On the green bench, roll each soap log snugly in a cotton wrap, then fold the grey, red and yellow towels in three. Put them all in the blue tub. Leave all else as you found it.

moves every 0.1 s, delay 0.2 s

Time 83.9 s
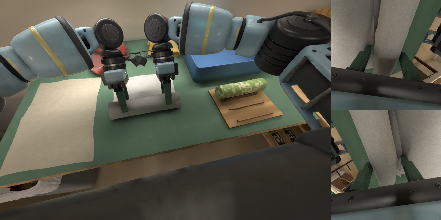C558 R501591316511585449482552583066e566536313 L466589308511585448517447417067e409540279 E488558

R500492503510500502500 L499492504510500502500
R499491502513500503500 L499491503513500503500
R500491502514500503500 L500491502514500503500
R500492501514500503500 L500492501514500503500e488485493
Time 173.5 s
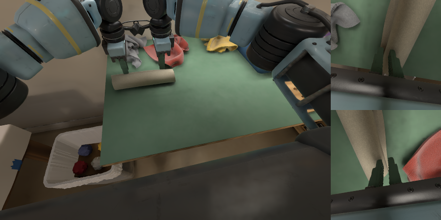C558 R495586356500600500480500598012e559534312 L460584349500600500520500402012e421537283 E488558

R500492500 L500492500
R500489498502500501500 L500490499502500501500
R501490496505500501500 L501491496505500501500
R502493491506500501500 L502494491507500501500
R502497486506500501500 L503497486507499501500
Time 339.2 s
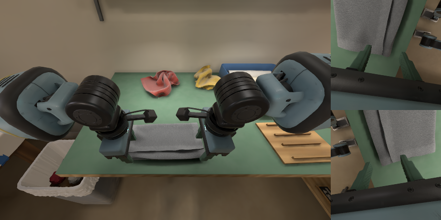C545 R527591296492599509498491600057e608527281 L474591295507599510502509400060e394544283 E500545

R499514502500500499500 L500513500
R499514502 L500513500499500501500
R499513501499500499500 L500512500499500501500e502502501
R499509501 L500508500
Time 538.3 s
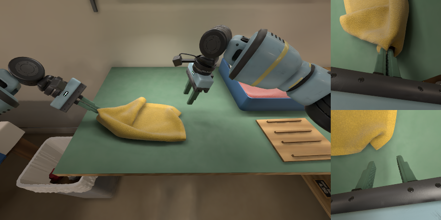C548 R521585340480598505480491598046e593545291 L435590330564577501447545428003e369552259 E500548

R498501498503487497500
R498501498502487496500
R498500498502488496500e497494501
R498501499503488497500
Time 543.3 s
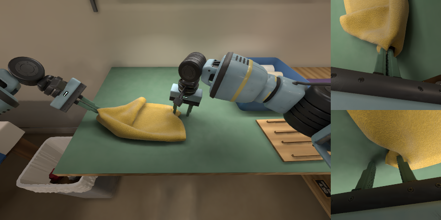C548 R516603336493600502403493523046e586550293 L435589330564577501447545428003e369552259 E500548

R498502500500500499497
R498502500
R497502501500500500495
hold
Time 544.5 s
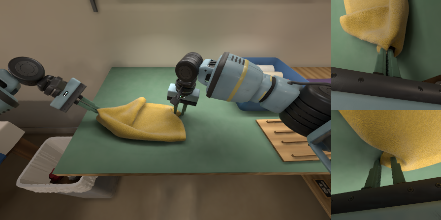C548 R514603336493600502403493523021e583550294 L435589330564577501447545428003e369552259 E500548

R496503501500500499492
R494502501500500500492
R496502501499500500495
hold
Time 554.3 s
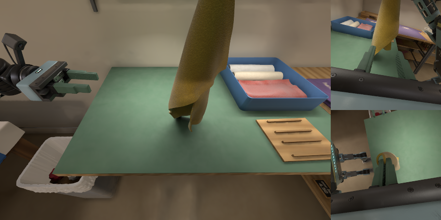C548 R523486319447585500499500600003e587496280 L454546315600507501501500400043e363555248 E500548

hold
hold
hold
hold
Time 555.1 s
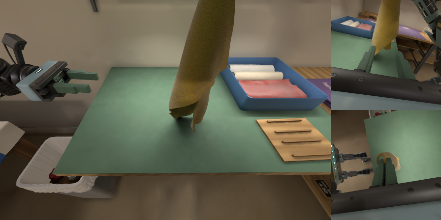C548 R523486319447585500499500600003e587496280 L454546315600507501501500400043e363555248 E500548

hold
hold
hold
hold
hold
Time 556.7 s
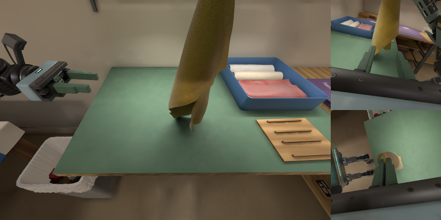C548 R523486319447585500509506599003e587496279 L454546315600507501501500400043e363555248 E500548

R500499499494511500500
R500500499493511500500
R500500500492512500500
R500499500491513500500
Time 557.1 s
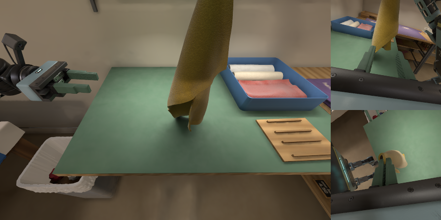C548 R523486319447585500524515596003e587495279 L454546315600507501501500400043e363555248 E500548

R500499499491514500500
R500499499491515500500
R500500500491515500500
R500500500491514500500
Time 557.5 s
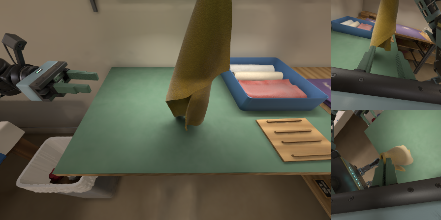C548 R523486319447585500543527586003e587494278 L454546315600507501501500400043e363555248 E500548

R500500500491514500500e502496496
R500499500491515500500
R500499500491515500500
R500499500491514500500
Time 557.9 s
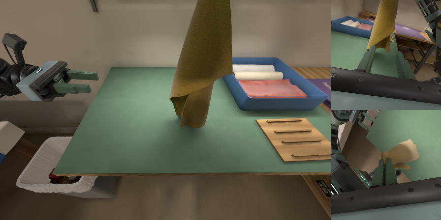C548 R523486319447585500560538571003e588493277 L454546315600507501501500400043e363555248 E500548

R500500500491514500500
R500500499491515500500
R500499499491515500500
R501499500491515500500
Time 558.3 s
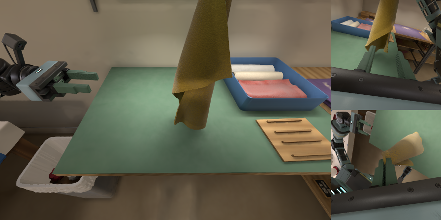C548 R523486319447585500573546550003e588492276 L454546315600507501501500400043e363555248 E500548

R500500500491514500500
R500499499491514501500
R500499499491515501500
R500499500491515500500e501495496
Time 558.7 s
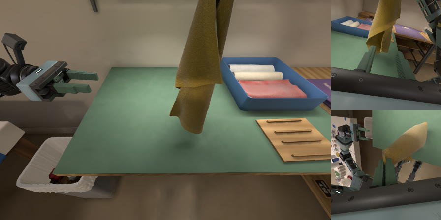C548 R523486319447585500582551526003e589492276 L454546315600507501501500400043e363555248 E500548

R500500500490514500500
R500500499491514500500
R500500500491515500500
R500499500491515500500
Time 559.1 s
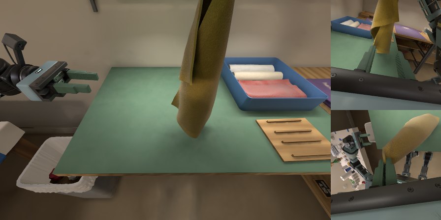C548 R523486319447585499585553501003e589491275 L454546315600507501501500400043e363555248 E500548

R500499500491514500500
R500500499491514500500
R500500499491514500500
R500499500491514500500
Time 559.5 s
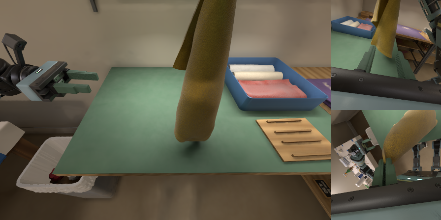C548 R523485318447585500582551475003e589490274 L454546315600507501501500400043e363555248 E500548

R500499500492513500500e499502502
R500500500493512500500
R500501500493511500500
R500500500493510500500
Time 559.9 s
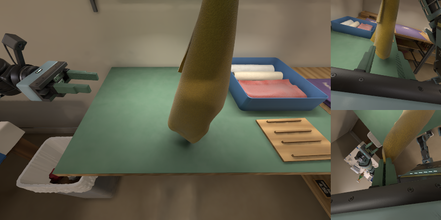C548 R523485318447585500575547453003e589490274 L454546315600507501501500400043e363555248 E500548

R500499499494509500500
R500499499495508500500
R500500500495508500500
R500500500496507500500
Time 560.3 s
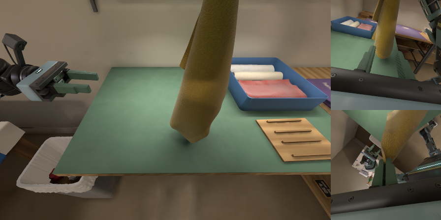C548 R523485318447585499567541438003e589490274 L454546315600507501501500400043e363555248 E500548

R500500500497505500500
R500500500498503500500
hold
hold
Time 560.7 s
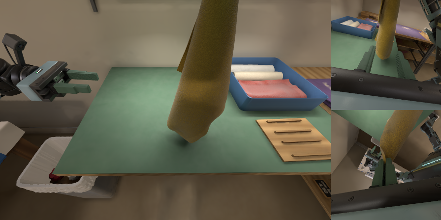C548 R523485318447585500561538430003e589490273 L454546315600507501501500400043e363555248 E500548

hold
hold
hold
hold
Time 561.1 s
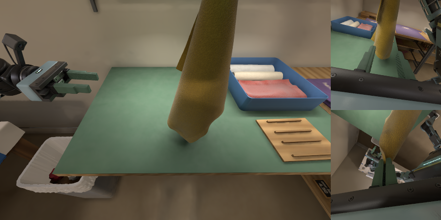C548 R523485318447585500561537430003e589490273 L454546315600507501501500400043e363555248 E500548

hold
hold
hold
hold
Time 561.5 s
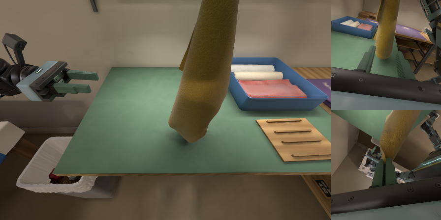C548 R523485318447585500561537430003e589490273 L454546315600507501501500400043e363555248 E500548

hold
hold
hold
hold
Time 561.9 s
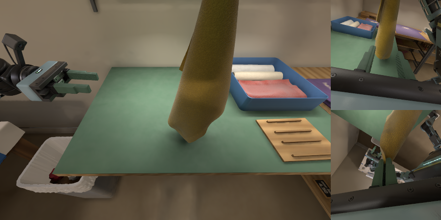C548 R523485318447585500561537430003e589490273 L454546315600507501501500400043e363555248 E500548

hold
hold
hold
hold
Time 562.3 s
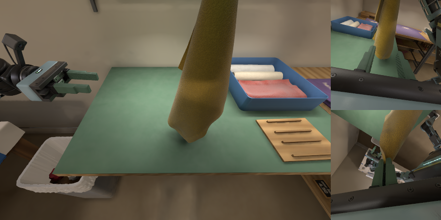C548 R523485318447585500561537430003e589490273 L454546315600507501501500400043e363555248 E500548

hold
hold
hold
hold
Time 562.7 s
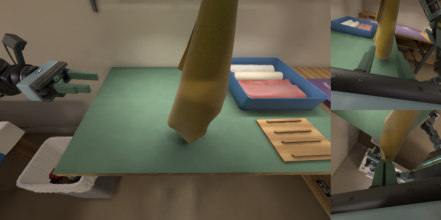C548 R523485318447585500561537430003e589490273 L454546315600507501501500400043e363555248 E500548

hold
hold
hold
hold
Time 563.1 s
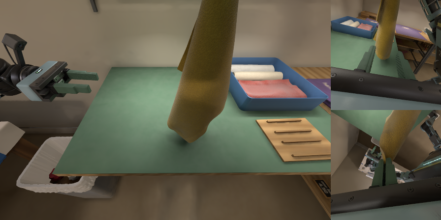C548 R523485318447585500561537430003e589490273 L454546315600507501501500400043e363555248 E500548

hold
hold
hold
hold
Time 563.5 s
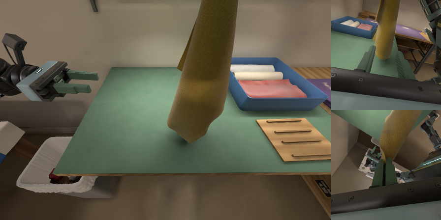C548 R523485318447585500561537430003e589490273 L454546315600507501501500400043e363555248 E500548

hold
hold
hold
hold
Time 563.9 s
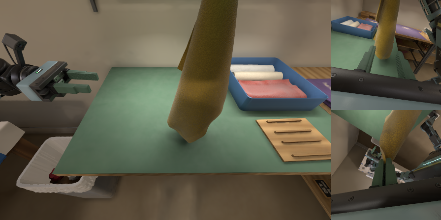C548 R523485318447585500561537430003e589490273 L454546315600507501501500400043e363555248 E500548

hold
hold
L504499505e504506506
L509497510500501500500e509511514
L513497513500502500500e515514522
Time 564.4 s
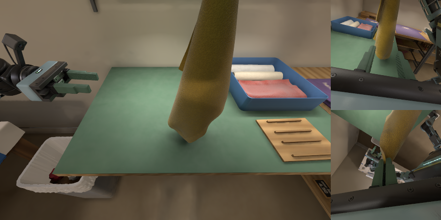C548 R523485318447585500561537430003e589490273 L454546315600507501501500400043e364556249 E500548

L516497516500503500497e518514524
L520496518500503499500e523516528
L523495519500504499500e528517531
L525495519500504499500e532518531
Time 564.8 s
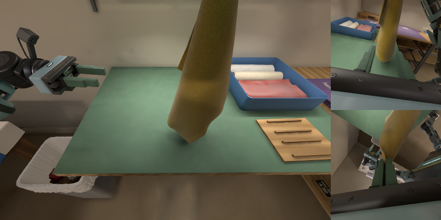C548 R523485318447585500561537430003e589490273 L460544322600507497497500400040e371563259 E500548

L527495518500504499496e531511529
L529496515499504499500
L530496513500504499500
L531497510500505500500
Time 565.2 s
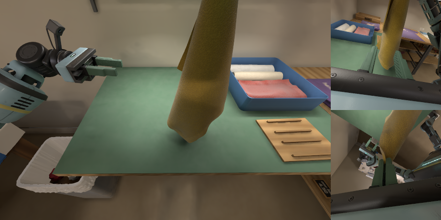C548 R523485318447585500561537430003e589490273 L471542330599505490490500400036e385567272 E500548

L531497508500505499496
L532498505500504499500
L533500502500503500500e522498514
L533500498500502500500e518497511
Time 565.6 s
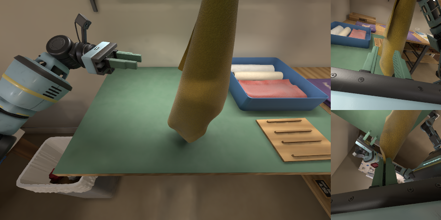C548 R523485318447585500561537430003e589489273 L485541334598504483483500401032e397567281 E500548

L531500496e515500508
L528501495e513502505
L524501494e510502504
L519500494e507501503
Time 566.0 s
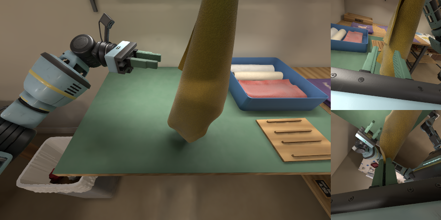C548 R523485318447585500561537430003e589489273 L499541333598504480480500402032e404567285 E500548

L514501495e505501502
L507500498
hold
hold
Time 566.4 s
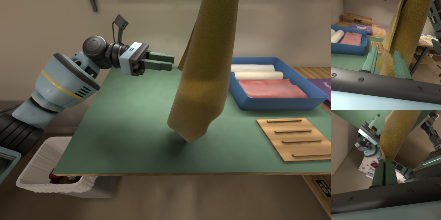C548 R523485318447585500561537430003e589489273 L506541331598504480480500402032e407567286 E500548

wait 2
L503500499
L506500498
L509500497
L510500496
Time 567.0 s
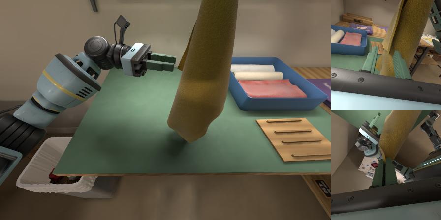C548 R523485318447585500561537430003e589489273 L507541331598504480480500402032e407567286 E500548

L511501496
L511501497
L512500498
L512500498
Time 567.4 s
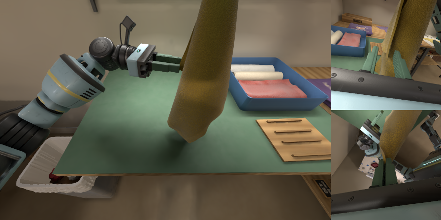C548 R523485318447585500561537430003e589489273 L512541329598504480480500402032e410568287 E500548

L509500498
L507500499
hold
hold
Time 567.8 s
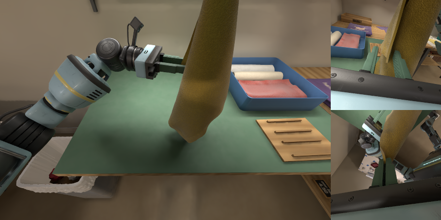C548 R523485318447585500561537430003e589489273 L516541328598504480480500402032e412568288 E500548

L500500500
hold
hold
hold
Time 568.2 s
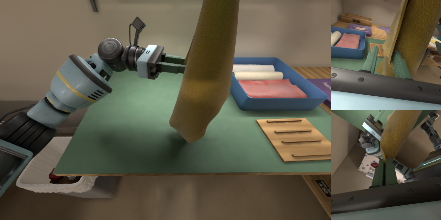C548 R523485318447585500561537430003e589489273 L517541328598504480480500402032e412568288 E500548

hold
hold
hold
hold
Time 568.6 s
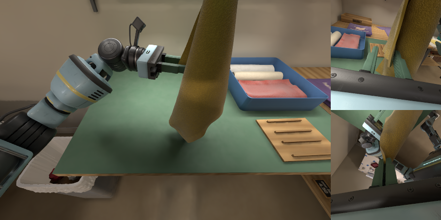C548 R523485318447585500561537430003e589489273 L517541328598504480480500402032e412568288 E500548

hold
hold
hold
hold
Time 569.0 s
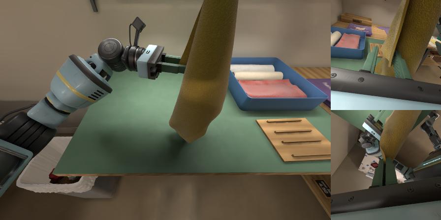C548 R523485318447585500561537430003e589489273 L517541328598504480480500402032e412568288 E500548

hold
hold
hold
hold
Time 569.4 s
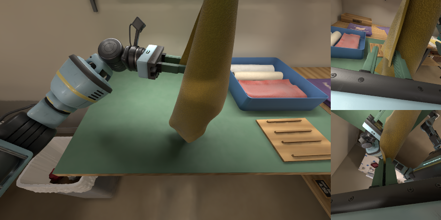C548 R523485318447585500561537430003e589489273 L517541328598504480480500402032e412568288 E500548

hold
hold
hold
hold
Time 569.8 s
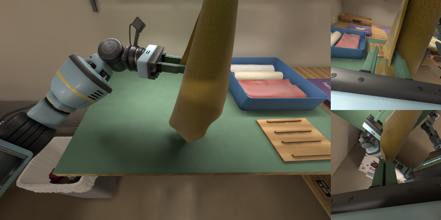C548 R523485318447585500561537430003e589489273 L517541328598504480480500402032e412568288 E500548

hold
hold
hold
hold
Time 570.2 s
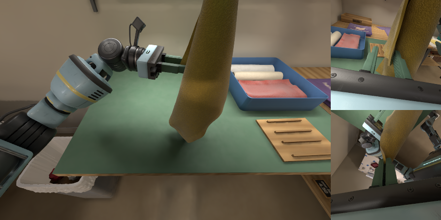C548 R523485318447585500561537430003e589489273 L517541328598504480480500402032e412568288 E500548

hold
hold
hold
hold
